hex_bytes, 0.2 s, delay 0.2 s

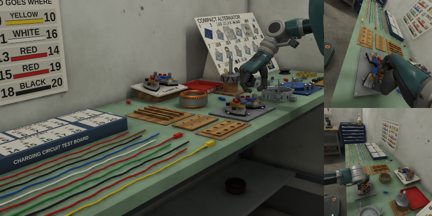R 303 312 1287, 0 100 -1, -91 0 -41, 12, tips 17 28 106, 18 66 108, 6 44 74, -10 40 66, -22 39 60. Base. Camera 368, -1 27 96, 100 4 0

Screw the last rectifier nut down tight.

7FE7FE849800800800EA67FB8288038067D080A800800800800800800800800800800800800
